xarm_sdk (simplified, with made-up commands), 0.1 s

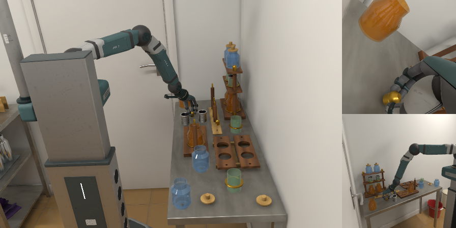R 506 -454 29, -8 -16 -98, 84 -55 2, 17, tips 15 32 124, 24 64 125, 6 63 125. Base. Camera -1188 -505 847, 90 9 -43, 6 -99 -9
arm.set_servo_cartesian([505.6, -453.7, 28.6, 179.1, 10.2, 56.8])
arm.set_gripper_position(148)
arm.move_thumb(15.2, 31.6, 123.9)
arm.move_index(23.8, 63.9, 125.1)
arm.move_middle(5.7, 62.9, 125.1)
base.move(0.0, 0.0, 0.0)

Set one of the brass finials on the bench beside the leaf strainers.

arm.set_servo_cartesian([505.7, -453.8, 23.4, 178.9, 10.1, 56.5])
arm.set_gripper_position(16)
arm.move_thumb(16.2, 41.8, 120.7)
arm.move_index(22.9, 57.5, 123.6)
arm.move_middle(5.5, 57.6, 123.2)
base.move(0.1, 0.0, 0.0)
